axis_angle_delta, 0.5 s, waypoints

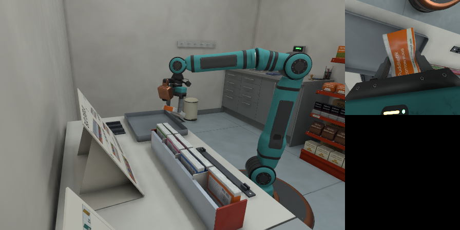R 394 -379 124, 10 1 -99, -12 99 0, 64. Base. Camera 1144 365 455, -67 -67 -33, -72 70 3

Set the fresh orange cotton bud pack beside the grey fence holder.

position: 2.1 5.4 0.4; rotation: -0.02 -0.56 -0.83 24.6; gripper: 6.4
base: 0.0 0.0 0.0
